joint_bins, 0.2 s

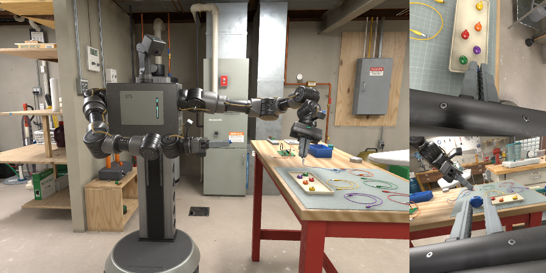R joints 60 -19 -82 67 -2 3 -127, 449 406 973, 6 100 7, 100 -6 7, 19. L joints -38 79 61 77 -76 18 -109, 424 695 933, 65 -29 -71, -12 -95 28, 5. Torso joints 637. Camera 1358 374 1144, -99 -5 -16, -5 100 0

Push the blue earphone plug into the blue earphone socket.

128 129 124 129 130 128 122 0 120 128 141 149 119 122 175 0 128
